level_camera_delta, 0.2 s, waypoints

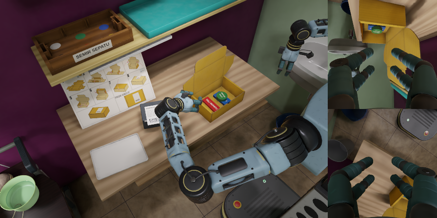R 539 850 904, -1 100 0, -41 0 -91, 30, tips 19 -23 131, 19 23 131, -19 23 131, -19 -23 131. L 86 830 714, 53 54 65, -77 -2 64, 29, tips 18 23 131, 19 -23 131, -19 -23 131, -19 23 131. Base. Camera 1786, -4 78 63, 100 5 0

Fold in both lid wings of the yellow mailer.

R491501501500500499501t500500500i500500500m500500500r500500500 L491505501500500499501t500500500i500500500m500500500r500500501 B502502499
